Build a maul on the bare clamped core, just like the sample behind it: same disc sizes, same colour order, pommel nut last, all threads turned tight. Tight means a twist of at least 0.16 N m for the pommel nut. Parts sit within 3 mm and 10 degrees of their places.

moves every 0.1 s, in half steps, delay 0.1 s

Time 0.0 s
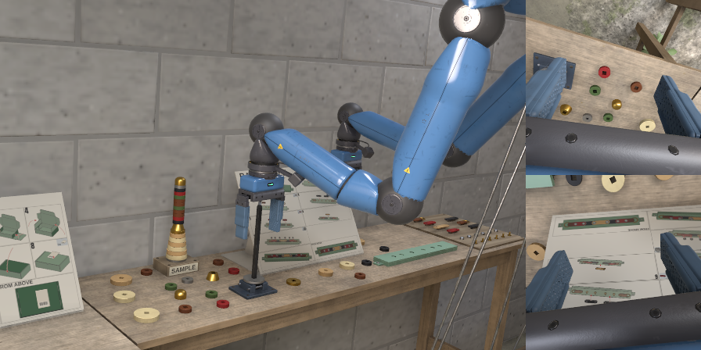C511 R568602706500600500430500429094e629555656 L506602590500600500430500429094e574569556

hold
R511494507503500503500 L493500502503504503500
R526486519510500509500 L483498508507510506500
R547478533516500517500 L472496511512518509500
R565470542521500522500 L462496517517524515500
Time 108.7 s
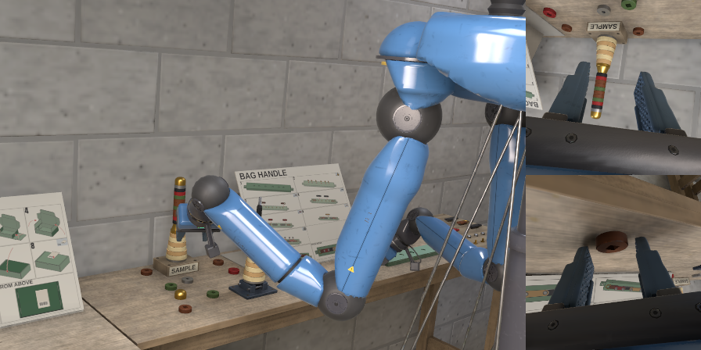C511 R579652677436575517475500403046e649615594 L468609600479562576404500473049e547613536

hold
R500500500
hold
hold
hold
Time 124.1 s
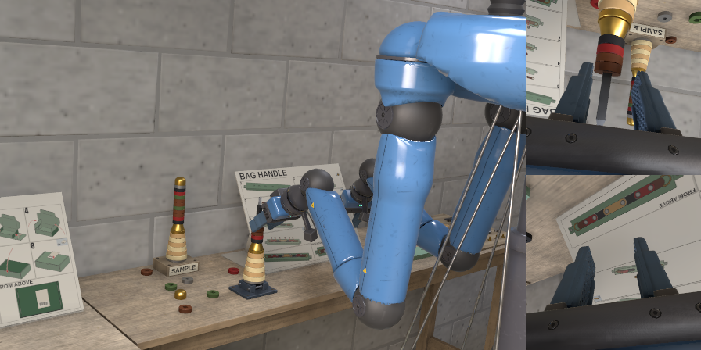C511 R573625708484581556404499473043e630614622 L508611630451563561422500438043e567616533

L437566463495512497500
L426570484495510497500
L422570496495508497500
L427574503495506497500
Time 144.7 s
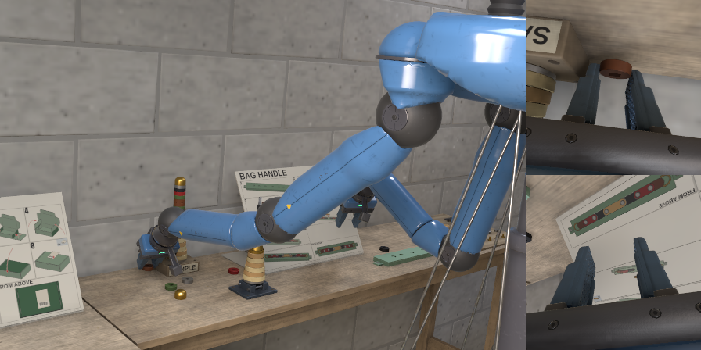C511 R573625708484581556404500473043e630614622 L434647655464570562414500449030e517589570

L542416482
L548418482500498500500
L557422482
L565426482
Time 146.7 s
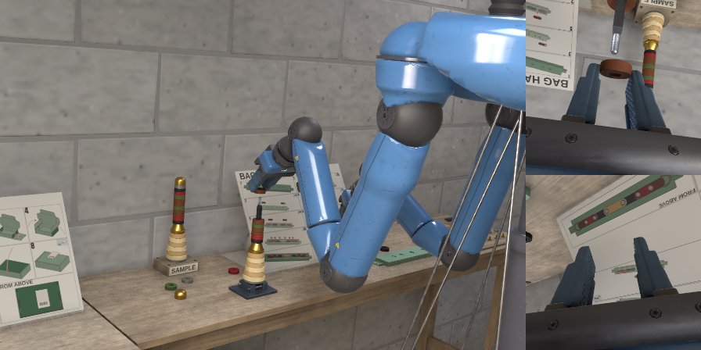C511 R573625708484581556404500473043e630614622 L505586638459570559418500443030e552609561

hold
hold
L500506500
L499514502
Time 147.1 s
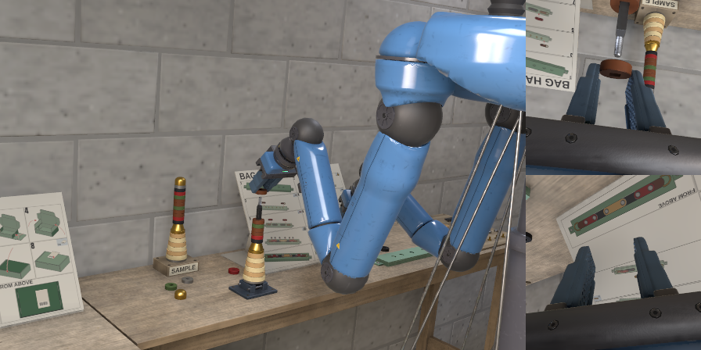C511 R573625708484581556404500473043e630614622 L505587638459569559418500443030e552609560

L499520502
L500522500
L501526498
L501534498
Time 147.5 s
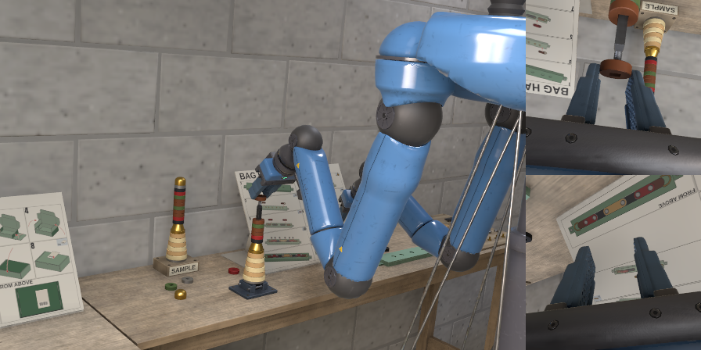C511 R573625708484581556404500473043e630614622 L505592639459569559418500443030e554610557

L500544500
L500550500
L500540500
L500526500500500500513
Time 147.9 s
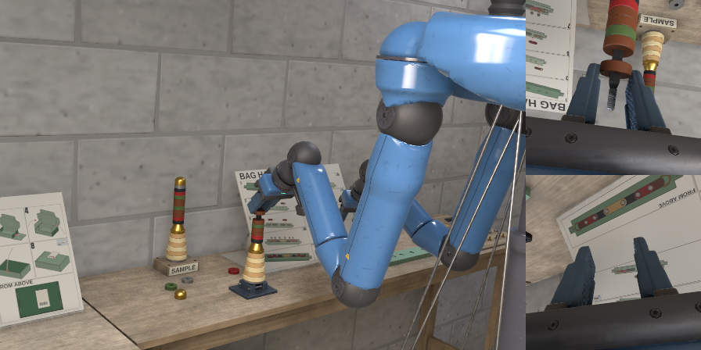C511 R573625708484581556404500473043e630614622 L505601638459569559418500443030e557613551

L500512500
hold
hold
hold
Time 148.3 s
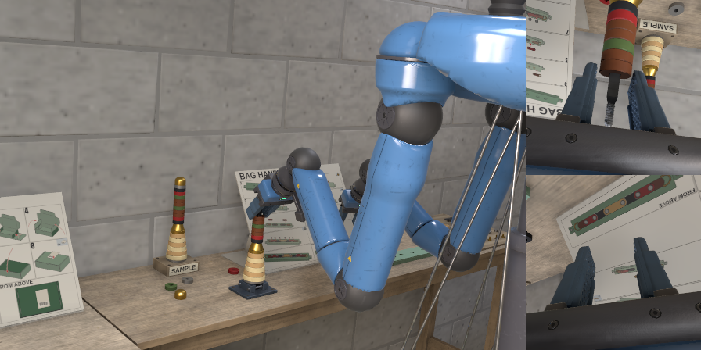C511 R573625708484581556404500473043e630613622 L505604638459569559418500443042e558613549

hold
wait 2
L510490478
L514484454500504500500
L497496433500508500500
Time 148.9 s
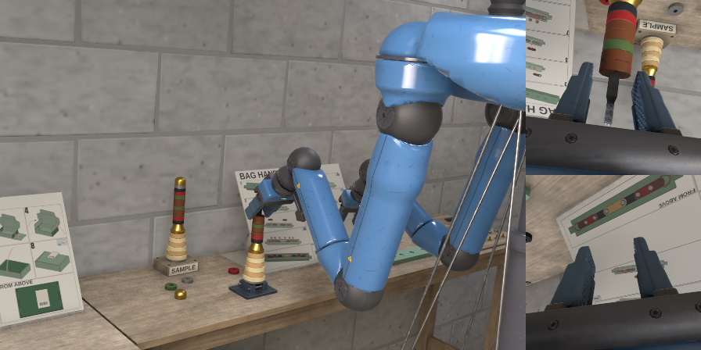C511 R573625708484581556404500473043e630614622 L506603637459569559418500443043e559613548

L469514423500512500503
L439532442500512500500
L417544470500508500500
L408554494500506500500
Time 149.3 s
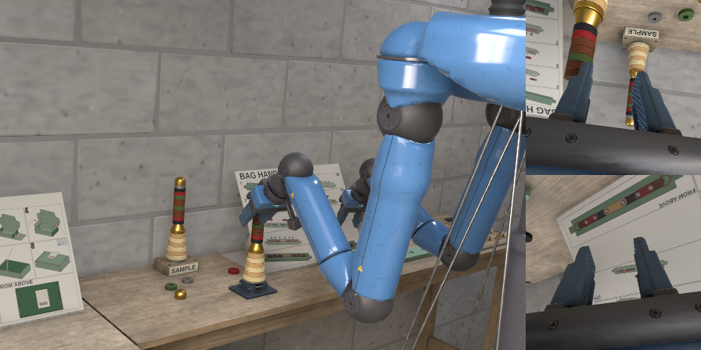C511 R573625708484581556404499473043e630614622 L500605623464569562414500450043e561615539

L409556507500504500500
L412558512500504500500
L415560515499504502500
L415562517499504502500
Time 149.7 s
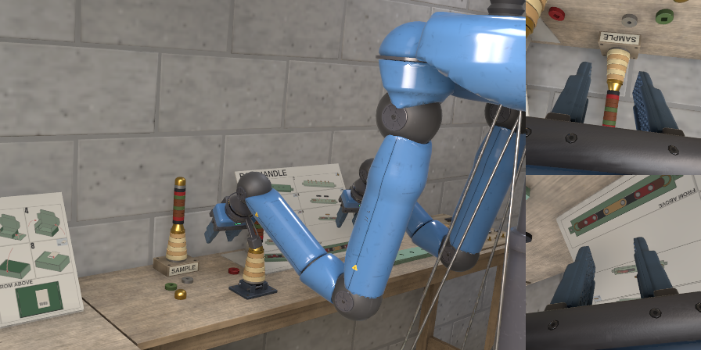C511 R573625708484581556404499473043e630614622 L480618623467569564412500453046e555614541

L416564519500504500500
L422570523500504500500
L430572523
L453560521
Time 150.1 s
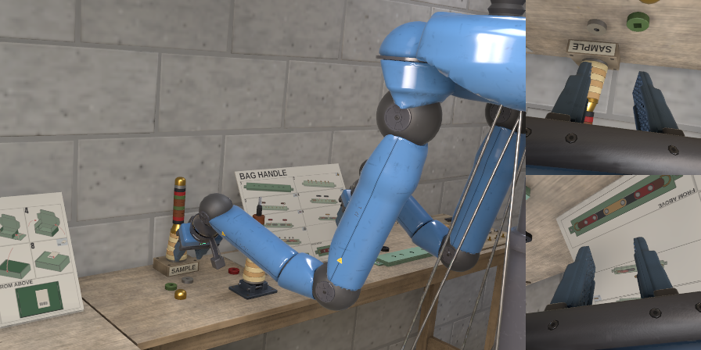C511 R573625708484581556404500473043e630614622 L462632627469569565410500456046e545611546

L477544517
L494524509
hold
hold
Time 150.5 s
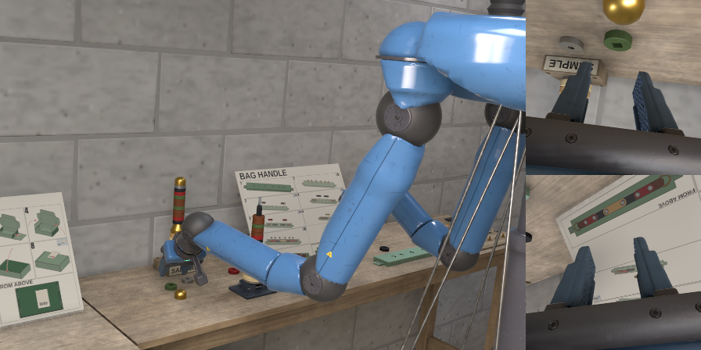C511 R573625708484581556404500473043e630614622 L455643630469569565410500457046e540609548

L500500500
hold
L499510504
L495526511
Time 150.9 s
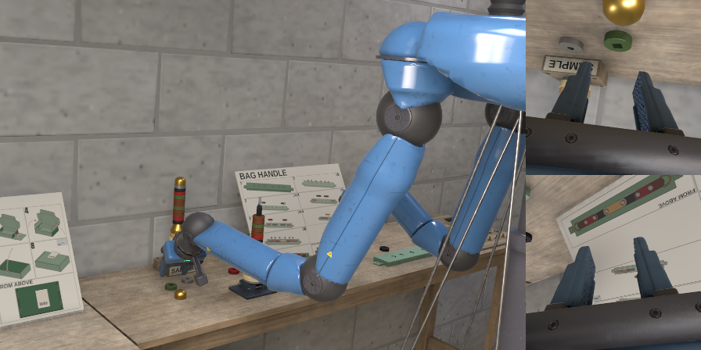C511 R573625708484581556404500473043e630614622 L454643630468569565410500456046e540609548

L494536513
L495534511
L497526510
L498516506
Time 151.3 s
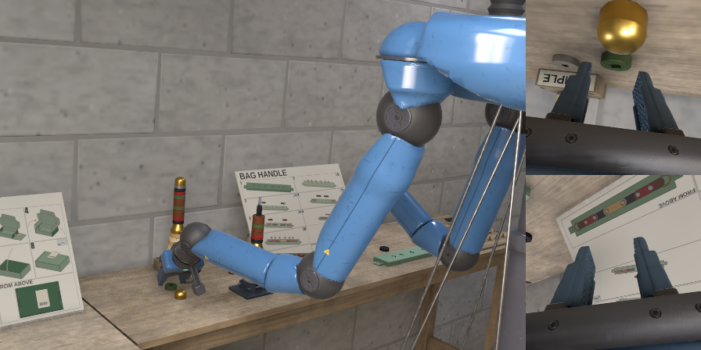C511 R573625708484581556404500473043e630614622 L453650632469569565410500456046e539609550

L499508502
hold
L500500500
L500500500498502499480
hold
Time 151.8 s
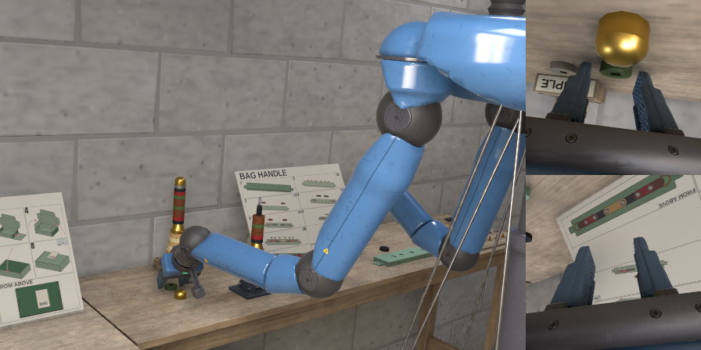C511 R573625708484581556404500473043e630614622 L453652633469569565410500457046e538608550

L498500499500500500500
hold
hold
hold
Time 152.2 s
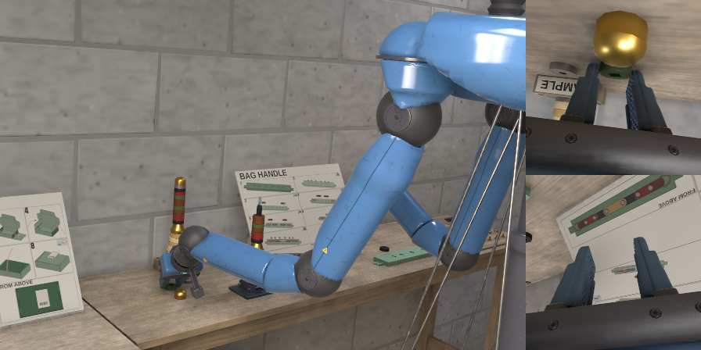C511 R573625708484581556404500473043e630614622 L453652633469570565410500457030e538608551

hold
L502498499500500500495
hold
L500500500
hold
L500496500
L505474503
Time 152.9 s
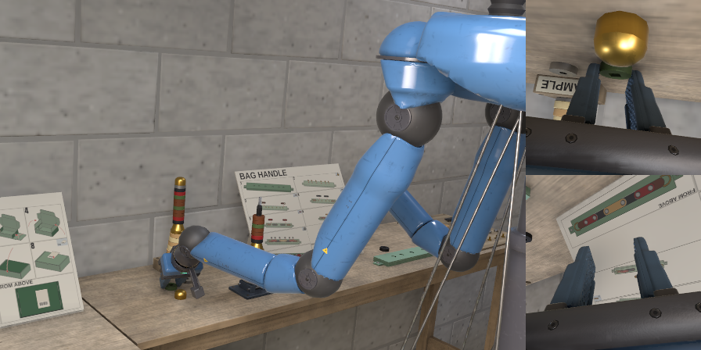C511 R573625708484581556404500473043e630614622 L453652633469570565410500457030e538608550

L512450509
L526426519
L538410527
L545406533
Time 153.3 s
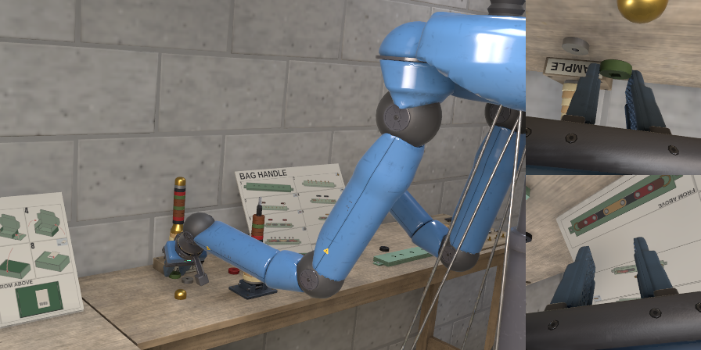C511 R573625708484581556404500473043e630614622 L456642635469570565410500457030e539608551

L550406532
L552408528500502500500
L556408523500504500500
L559408518500504500500
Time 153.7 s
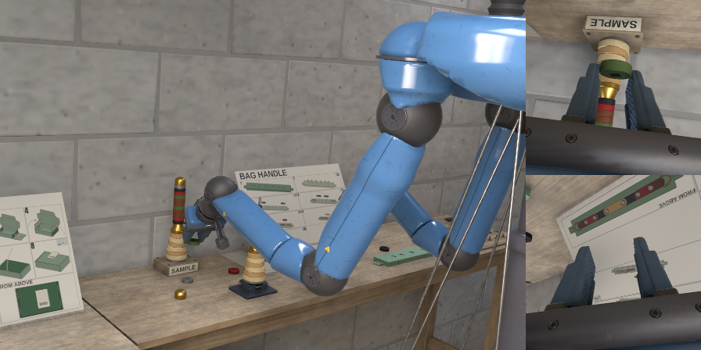C511 R573625708484581556404500473043e630614622 L467621642469570565410499457030e541608554

L562412514500506500500
L567416505501508498500
L573420497501510498500
L580428486500510500500
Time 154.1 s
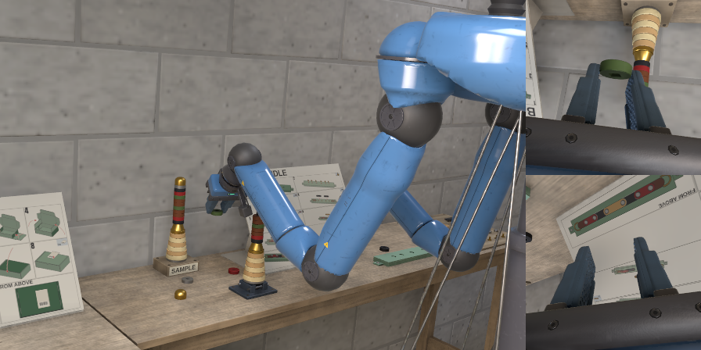C511 R573625708484581556404500473043e630614622 L480602645472570566408500461030e542607558

L584436479500510500500
L579452473500510500500
L569468475500510500500
L549488486501508498500
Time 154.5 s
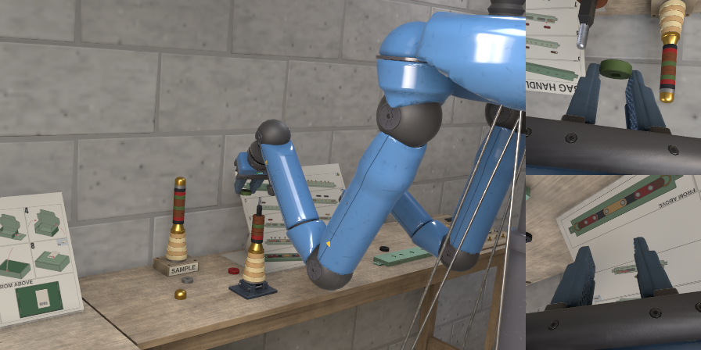C511 R573625708484581556404500473043e630614622 L500587640476569568405499468030e546608559

L530504496499506498500
L515508500
L504502501500502500500
hold
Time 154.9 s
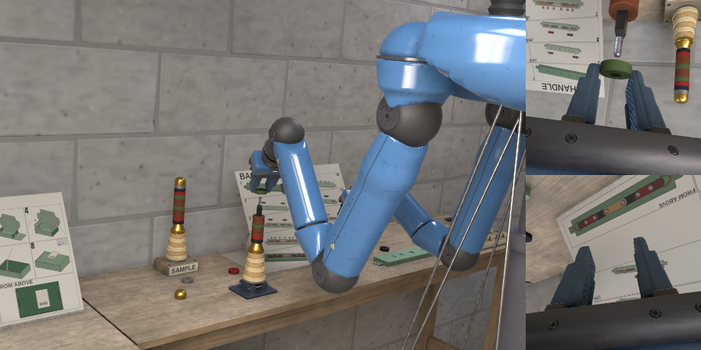C511 R573625708484581556404500473043e630614622 L506587639479570568404500471030e547609559

hold
L500508500
L500514500
L500520500
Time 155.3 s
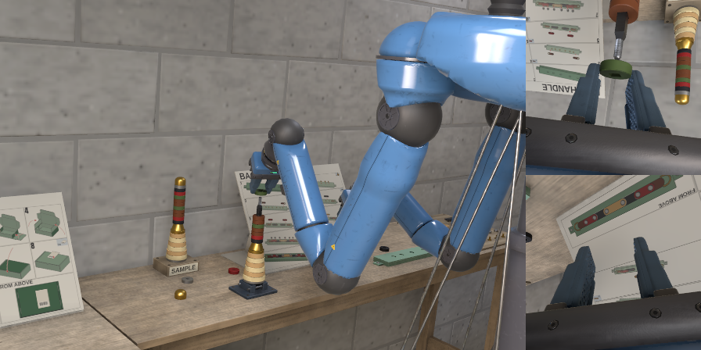C511 R573625708484581556404500473043e630614622 L506588639480570569404500472030e547609558

L500522500
L500528500
L501532498
L501534498
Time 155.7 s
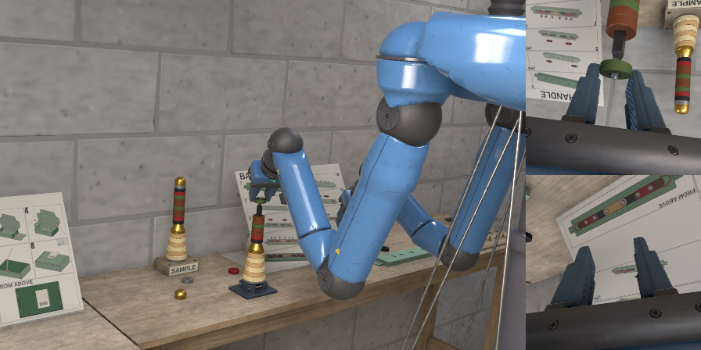C511 R573625708484581556404500473043e630614622 L506594639480570569404500472030e550610555

L500534500
L500530500
L501522498500500500513
L501510498
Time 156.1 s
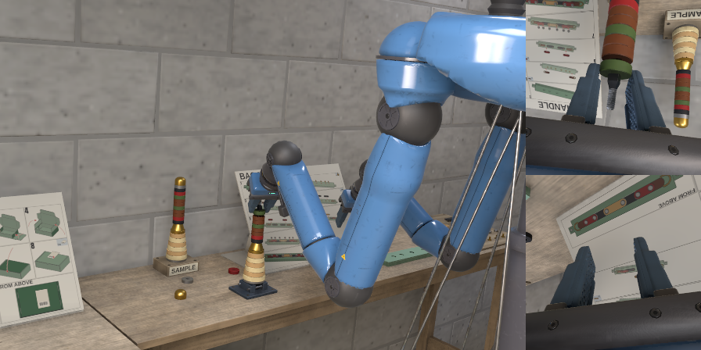C511 R573625708484581556404500473043e630614622 L506601639480570569404500472030e553612550

hold
hold
L500500500
hold
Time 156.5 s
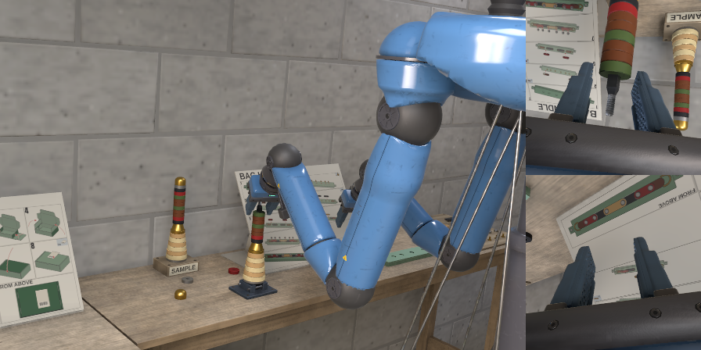C511 R573625708484581556404500473043e630614622 L506602639480570569404500472043e554612549

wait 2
L502492478500502500500
L499488456500506500500
L484496442500518500500
L466512441500528500503
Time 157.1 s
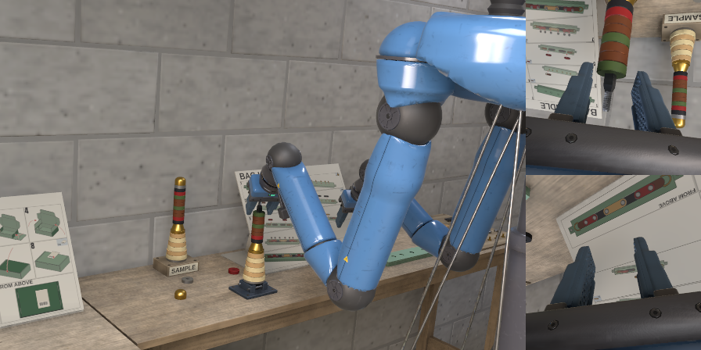C511 R573625708484581556404499473043e630614622 L505600633482570570403500476043e554613546

L454528463500532500500
L448540492500532500500
L451548522500532500500
L457554546500532500500
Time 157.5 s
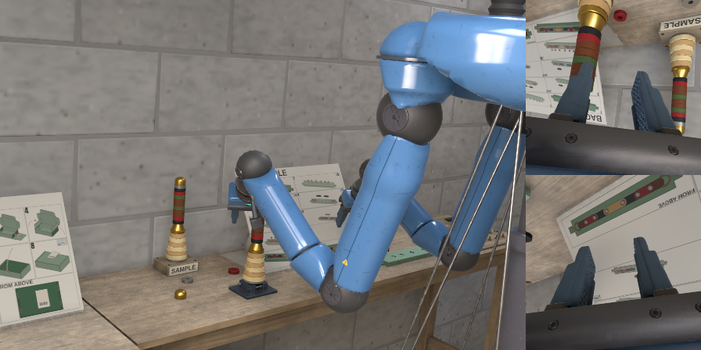C511 R573625708484581556404500473043e630614622 L497606626497569572400500496043e549612545

L467556564499532502500
L475554570499530502500
L489554574500530500500
L500556577500530500500
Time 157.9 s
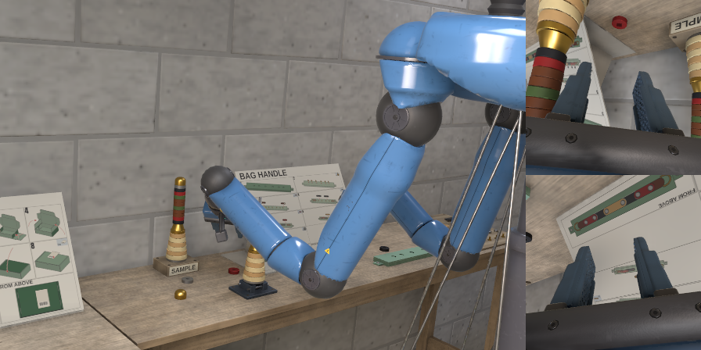C511 R573625708484581556404500473043e630614622 L489618639515569570402500521046e539608553

L508556579499530502500
L513556578499528502500
L515558574500526500500
L518560567500522500500
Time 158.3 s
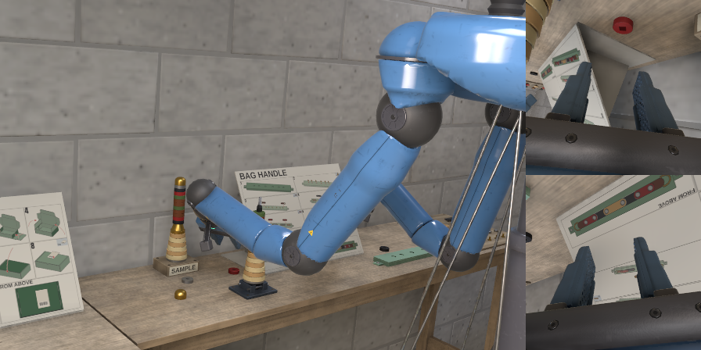C511 R573625708484581556404500473043e630614622 L489630655531569565410500543046e530600564

L514554547499514502500
L511542528
L507522512
L503504503499500502500
